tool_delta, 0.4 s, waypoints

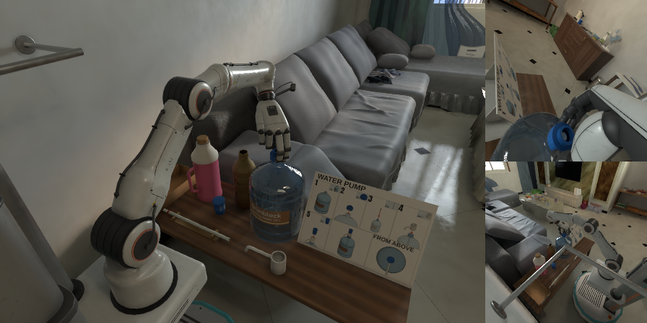R 105 563 919, 0 100 -1, 19 -1 -98, 50, tips 22 29 177, 34 101 178, 9 101 178, -14 61 79, -31 60 72. Camera 1415, -2 54 84, 100 5 0

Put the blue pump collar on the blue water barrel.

R500499501500500492507t500495500i500506500m500505500r500500500l500499501
